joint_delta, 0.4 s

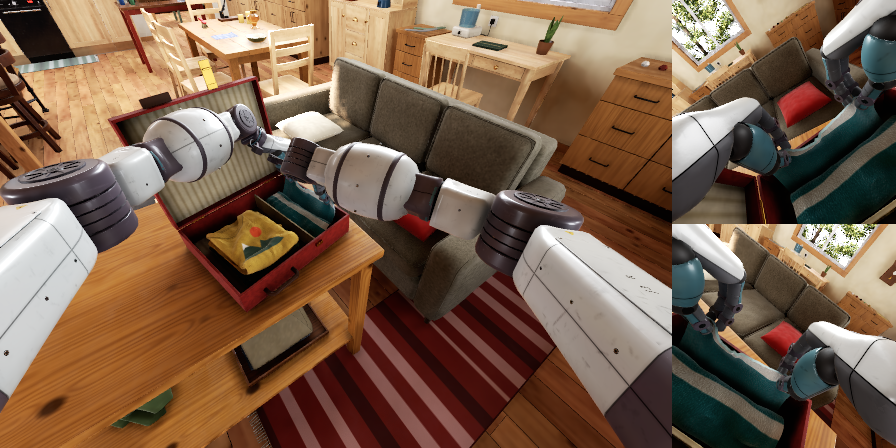R joints 91 14 -81 76 29 -90 97, 870 25 884, 8 0 -100, 82 -58 6, 0, tips 22 55 152, 30 73 154, 5 70 153. L joints 98 23 -84 41 111 -49 -46, 982 146 885, 1 -7 -100, -63 78 -6, 0, tips 22 -56 152, 30 -77 154, 5 -73 154. Torso joints 484. Base. Head 0 45. Camera 195 0 1450, 71 0 -71, 0 -100 0

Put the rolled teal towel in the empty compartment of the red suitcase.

R500489487528478467525500t501509497i500494498m500498499 L494563492591514537512500t501492497i500504499m500502499 B500500500
